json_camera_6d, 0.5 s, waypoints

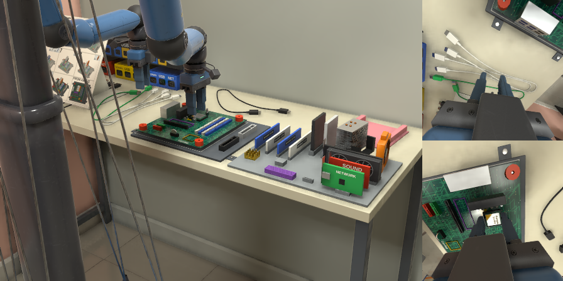R -46 -100 1712, 2 91 42, 58 -35 73, 38. L -228 -190 1824, 3 91 42, -36 40 -84, 29. Base. Camera 1489, -3 -91 -42
{"right": {"position": [-0.046, -0.100, 1.712], "rotation": [-0.814, -0.225, 0.536, 0.581, -0.353, 0.733], "gripper": 0.038}, "left": {"position": [-0.228, -0.190, 1.824], "rotation": [0.932, 0.124, -0.340, -0.361, 0.398, -0.844], "gripper": 0.029}, "base": [0.000, 0.000, 0.000]}

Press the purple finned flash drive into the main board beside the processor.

{"right": {"position": [-0.042, -0.114, 1.694], "rotation": [-0.786, -0.241, 0.570, 0.618, -0.342, 0.708], "gripper": 0.078}, "left": {"position": [-0.227, -0.190, 1.824], "rotation": [0.929, 0.132, -0.344, -0.368, 0.397, -0.841], "gripper": 0.029}, "base": [0.000, 0.000, 0.000]}
